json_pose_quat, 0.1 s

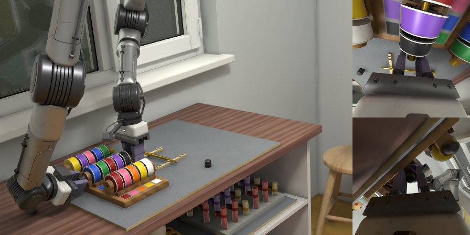R -157 -105 50, 33 90 -30, -74 44 51, 25. L -50 62 56, 0 0 -100, -86 52 0, 25. Camera 453 -1286 628, -25 92 -31, 97 23 -10
{"right": {"position": [-0.157, -0.105, 0.050], "rotation": [0.375, -0.259, 0.762, 0.460], "gripper": 0.025}, "left": {"position": [-0.050, 0.062, 0.056], "rotation": [0.001, -0.491, 0.871, 0.001], "gripper": 0.025}}

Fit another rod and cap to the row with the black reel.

{"right": {"position": [-0.157, -0.106, 0.050], "rotation": [0.374, -0.260, 0.763, 0.459]}, "left": {"position": [-0.050, 0.063, 0.056], "gripper": 0.033}}
